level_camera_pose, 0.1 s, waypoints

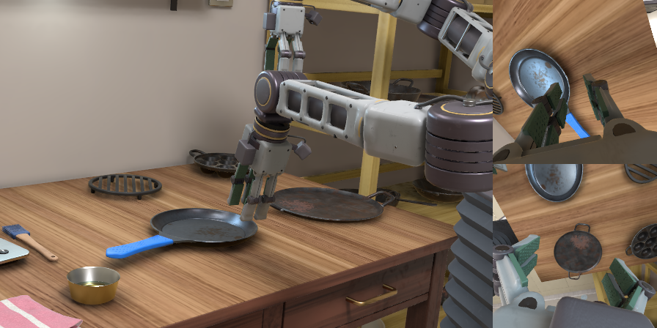R 92 180 1666, 0 100 0, -21 0 98, 112. L 34 389 1352, -17 95 27, 48 32 -82, 40. Camera 499, 2 23 97, 100 -8 0
R523545667500600500479500598112 L508597588483595527548532418040

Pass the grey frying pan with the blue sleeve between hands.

L503603597480594529549535420040
